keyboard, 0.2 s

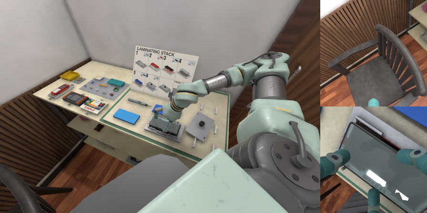R 17 505 367, -35 92 16, 84 38 -37, 67, tips 0 -42 147, 36 20 147, -36 21 147. L -589 240 -76, -60 58 55, 57 -16 80, 142, tips 0 82 147, 71 -41 147, -71 -41 147. Base. Head -33 47. Camera 575, 0 73 68, 100 0 0

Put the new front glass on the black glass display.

R> f9 x15 index -1 1 0
